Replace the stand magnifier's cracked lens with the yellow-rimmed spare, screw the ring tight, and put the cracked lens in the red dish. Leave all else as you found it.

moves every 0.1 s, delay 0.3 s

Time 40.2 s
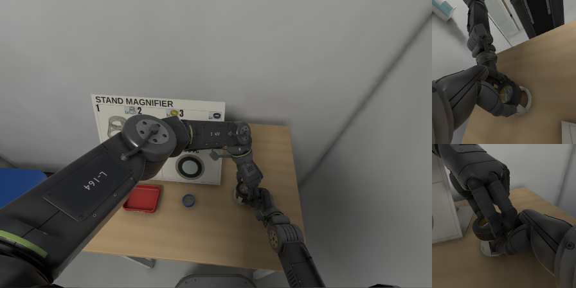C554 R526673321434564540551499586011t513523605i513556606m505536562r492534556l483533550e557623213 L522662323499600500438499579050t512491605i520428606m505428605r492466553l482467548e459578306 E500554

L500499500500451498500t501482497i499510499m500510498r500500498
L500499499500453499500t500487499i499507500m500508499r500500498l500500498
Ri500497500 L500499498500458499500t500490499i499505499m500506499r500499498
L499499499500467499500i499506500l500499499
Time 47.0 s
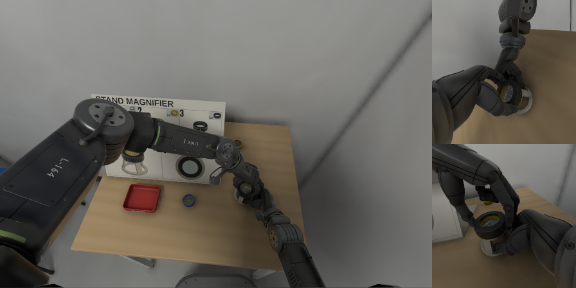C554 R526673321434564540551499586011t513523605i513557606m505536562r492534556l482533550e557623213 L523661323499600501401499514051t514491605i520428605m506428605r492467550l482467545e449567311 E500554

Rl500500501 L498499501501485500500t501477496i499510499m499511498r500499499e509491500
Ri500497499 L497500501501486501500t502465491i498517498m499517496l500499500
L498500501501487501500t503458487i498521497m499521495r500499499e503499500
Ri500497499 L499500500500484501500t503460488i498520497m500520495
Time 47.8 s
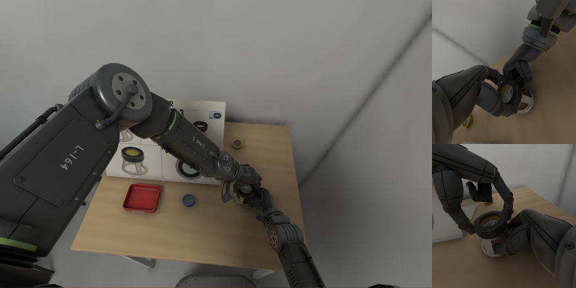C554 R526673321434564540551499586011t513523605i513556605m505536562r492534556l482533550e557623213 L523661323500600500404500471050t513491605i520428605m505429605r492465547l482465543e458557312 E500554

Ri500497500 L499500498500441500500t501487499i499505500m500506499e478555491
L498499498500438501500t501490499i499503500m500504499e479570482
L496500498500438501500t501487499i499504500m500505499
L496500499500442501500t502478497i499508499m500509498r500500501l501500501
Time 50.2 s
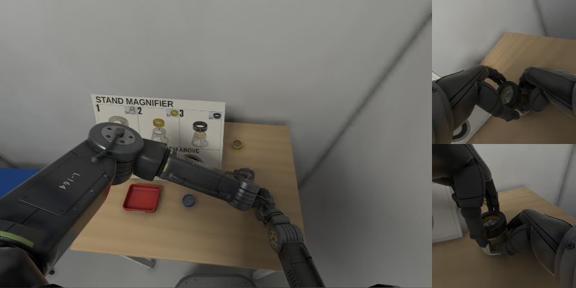C554 R526673321434564540551499586010t513523605i513555605m505536562r492534556l482533550e557623213 L523662323499600499458499409067t512501604i520421605m506421605r491466555l482467550e445582305 E500554

L500497500500545498500e503476510
L501497501500534498500e511475510
Ri500501501 L501497501500524498500
L501498500500519499500e523471509
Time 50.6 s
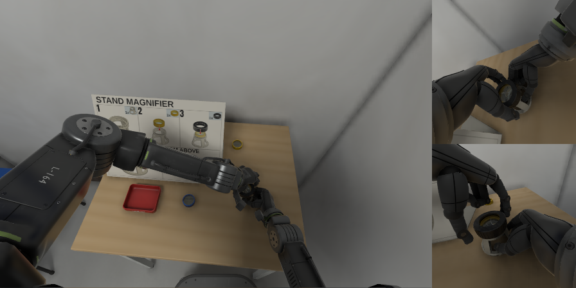C554 R526673321434564540551499586010t513523605i513555605m505536562r492534556l483533550e557623213 L523662322498600500411498454067t512501604i520421605m506421605r491466555l482467550e440577307 E500554

L499499500500517500500e526472508
L500499501500517500500e513489503
Rl499500500 L500498502501521500500
L500498500500527500500
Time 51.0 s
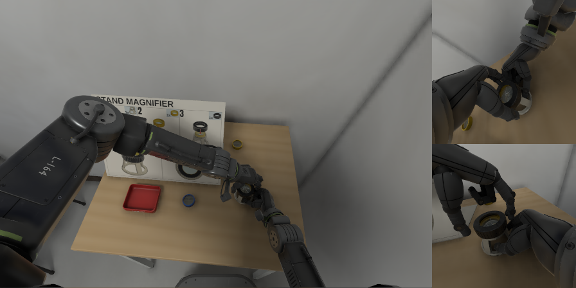C554 R526673321434564540551499586011t513523605i513556606m505536562r492534556l483533550e557623213 L523662323500600500402500479067t512501604i520421605m506421605r491466555l482467550e444570310 E500554

L499499498499533500500
L498499498499539499500
L499499498499545498500
L500499498499551498500
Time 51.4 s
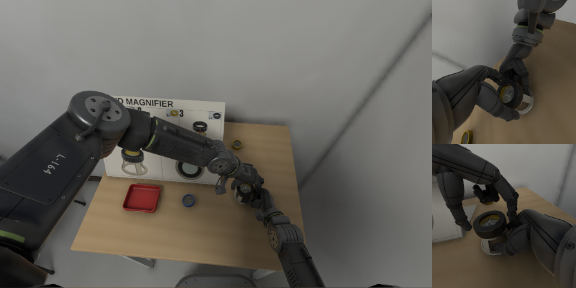C554 R526673321434564540551499586011t513523605i513556606m505536562r492534556l482533550e556623213 L523662324499600501400499500067t512501604i520421605m506421605r491466555l482467550e445571310 E500554

L501499498500555499500
Rl501500500 L501499498500555499500
L501499498500549500500
L500498498500538500500
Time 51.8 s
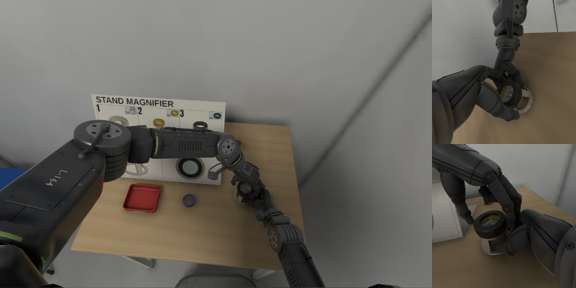C554 R526673321434564540551499586011t513523605i513556606m505536562r492534556l482533550e557623213 L523662323499600500414499551067t512501604i520421605m506421605r491466555l482467550e450584304 E500554

L500498498500526501500t500495500i500505500m500505500
Lt500489500i500510500m500511500
Lt501490501i500504501m500504500r500500499
L499500500501501500500t500499500i500501500m500501500r501500500
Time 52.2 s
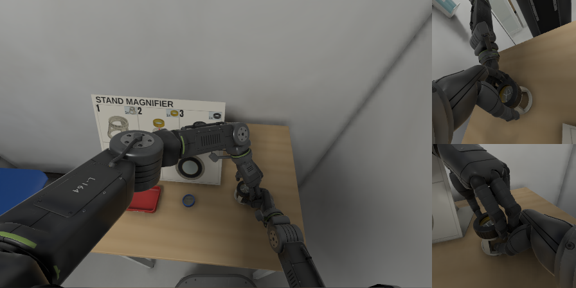C554 R526673321434564540551499586011t513523605i513556606m505536562r492534556l483533550e556623213 L523662323501600500450501586066t512500604i520422605m505422605r491466555l482467550e465585301 E500554

L499500500501496500500t501489499i499506499m500506499
L499500500501490500500t501473495i499516498m499515497r500500498l501500498
L499500499500480500500t503459488i498522497m499522495
L499499499500467500500t504458487i498522496m499521494r499500497l501500498e455508505
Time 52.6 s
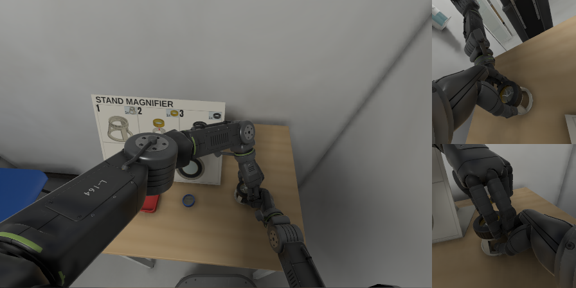C554 R526673321434564540551499586011t513523605i513556606m505536562r492534556l483533550e557623213 L523661323500600500457500590055t513494605i520426606m506427605r492466555l482467550e468585301 E500554

Ri500499499 L498499499500456500500i498524496m500523494l500500498
L498499500500448500500t503464490i498520497m500520495r500500498
Ri499498499l499501500 L498499500500447499500t503471494i498517498m500516497r500500498l500500498
L499499500500449499500t502480497i499512499m500512498r500500498e456494503
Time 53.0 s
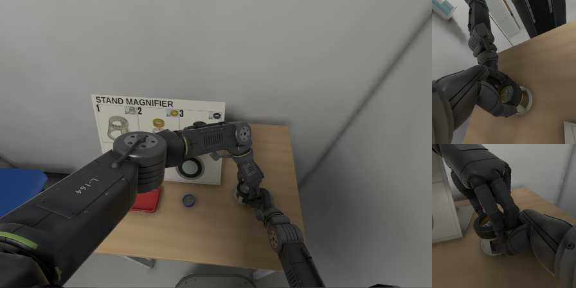C554 R526673321434564540551499586011t513523605i513557606m505536562r492534556l483533550e557623213 L523662323499600500437500578050t512491604i520428605m505429605r492466553l483467547e456587302 E500554

L499500499500452499500t501486498i499509500m500509499r500500498l500499498
L499500499500454499500t500489499i499507500m500507499r500499498
Ri500498500 L499500498500455499500t500491500i499506500m500506500r500499498l500499498
Rl501499500 L500500497500456499500t500487499i499509500m500508499
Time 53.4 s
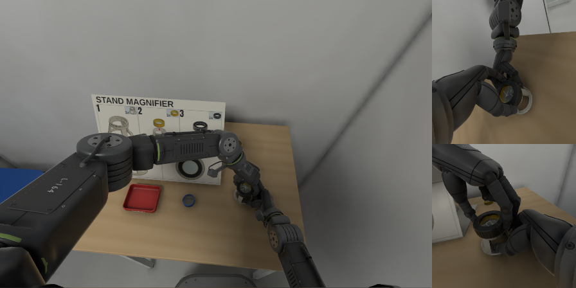C554 R526673321434564540551499586011t513523605i512556605m505536562r492534556l482533550e557623214 L523662323499600500408499538050t513492605i520428605m505429605r492466550l482467546e444587303 E500554

L500500497500456498500t501478497i499513499m500512498r500499499
Ri500498500l501499501 L500500498500455498500t503465492i498518498m499517496
L500499500501452499500t504459488i498521497m499520495r500499500
L500499501502447500500t504460489r500499499
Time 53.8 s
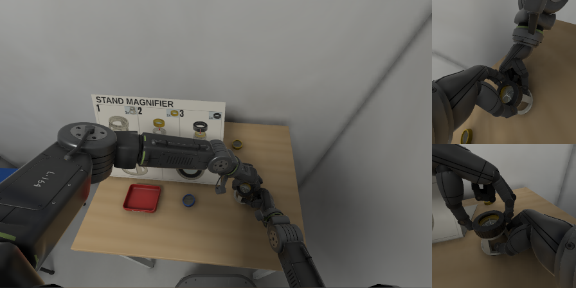C554 R526673321434564540551499586011t513523605i512556605m505536562r492534556l482533550e557623214 L523662323498600500401498489052t512493605i520429605m506429605r492466548l482466543e437583305 E500554

Ri500497499 L500500502502442500500t504463490i498519497m500518496l500499500
L500500501502437500500t503468493i498516498m500515497e523538471
L499500501502439500500t503475496i498512499m500511498
L499500501502447500500t502482498i498508499m500507499
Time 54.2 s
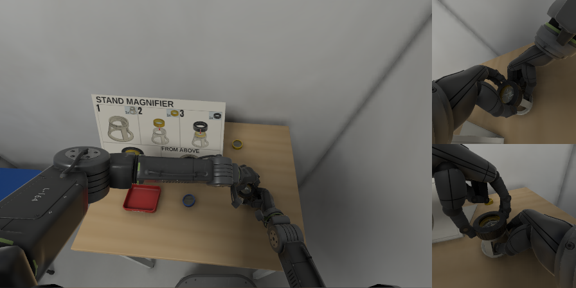C554 R526673321434564540551499586011t513523605i512556606m505536562r492534556l483532551e557623214 L523662323499600498418499443050t512492605i521430605m505430605r492464548l482466543e434594297 E500554

Rl499501500 L502499499501456500500t502486499i498506500m500505500e533499503
L503500497500464500500t502489500i499504500m500504500e539457538
L500500499501469501500t502487500i499505500e543434552
L496500503501475502500t502488500e541435545
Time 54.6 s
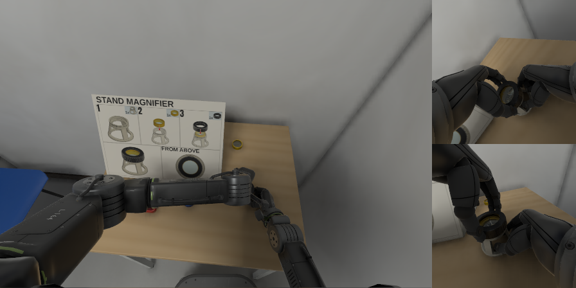C554 R526673321434564540551499586011t513523605i512556605m505536562r492534556l483532550e557623214 L523662323500600499474499403051t512494604i520430605m505430605r492464547l481465543e443606288 E500554

Ri501497500 L494500504501482502500t502496500i500501500m500502500e530457525
Lt502500500i500499500m500499500
Rl501500499 Lt501501500i500498500m500498500
Lt501501500i500497500m500497500
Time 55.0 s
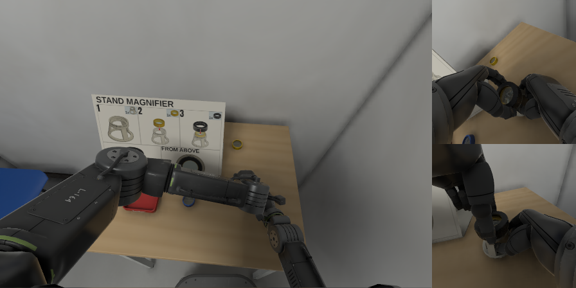C554 R526673321434564540551499586011t513523605i512555605m505536562r492534556l482533550e557623214 L524662322502600499503499400052t510495604i520430605m505430605r492464547l481465543e453591300 E500554

Ri500498499l501499500 Lt501501500i500497500m500497500
Rl500499500 Lt502504500i500494500m500493500r500500501l500500501
Ri499499500 Li500494500r500500503l500502502
Ri499501500 Lt502503500r500501503l501502505
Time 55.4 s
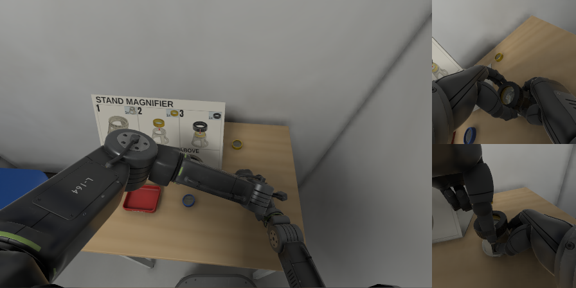C554 R526673321434564540551499586010t513523605i513554605m505536562r492534556l483533550e557623214 L523662323500600500512500401058t510498604i520428605m505428605r492464547l481465543e457586303 E500554

Lt501500500r500502505l500501503
Ri500502500 L499499499500502500500r500501503l500500501
L499499499500507500500t500498500r500499503l500500501e493501500
L499499499500517500500r500500502
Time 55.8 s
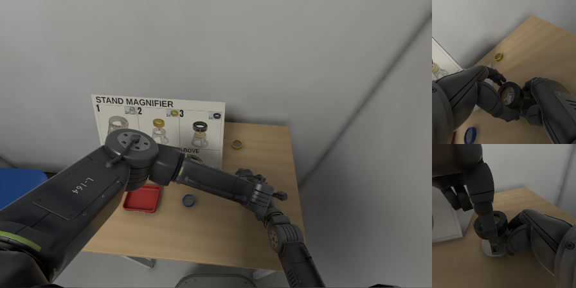C554 R526673321434564540551499586010t513523605i513554605m505536562r492534556l482532550e557623213 L523662323500600500512500401067t512502604i520422605m505422605r492465550l482467546e457586303 E500554

L499500499500529500500
L499500499500542500500l500500501e471490508
L499500499500554500500r500501501l501501502e462492506
L499499499500562500500e459490505
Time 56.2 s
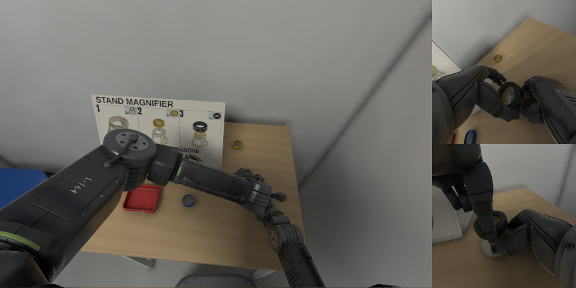C554 R526673321434564540551499586011t513523605i513555605m505536562r492534556l482532550e557623214 L523662323500600500502500400066t513500604i520421605m505422605r492465554l482467548e453585304 E500554

Rl500501500 L498498499500565499500e464487505
L499498499500563499500
L499498499500557498500e500461515
Rl500500501 L500498499500552498500
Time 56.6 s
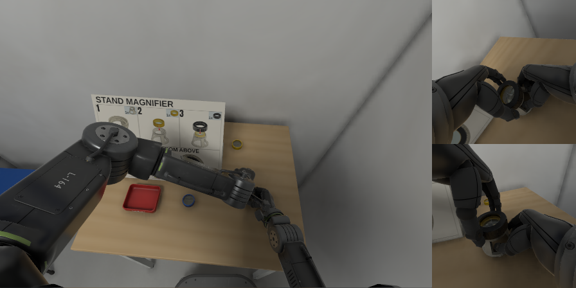C554 R526673321434564540551499586011t513523605i513555605m505536562r492534556l482532550e557623213 L523662323498600499447499415066t513500604i520421605m505422605r492467555l482468550e443582306 E500554

L500498500500548498500
L500497502500544499500
L499496503500538499500e549460505
L499496503500532500500e533476500
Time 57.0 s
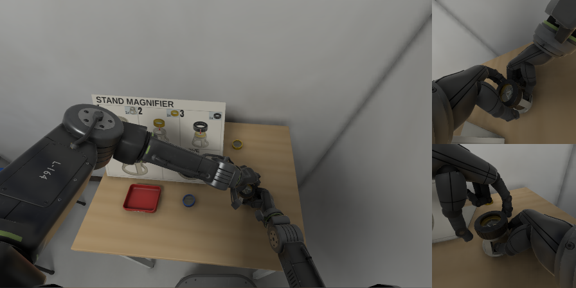C554 R526673321434564540551499586011t513523605i513555605m505536562r492534556l482533550e557623213 L523662322499600500407499463066t512500604i520421605m505422605r492467555l482468550e446569310 E500554

L497498500499530501500e518493498
L496500498499533502500e513504497
L497500498500538501500e510512496
L498500499500546501500e511523494
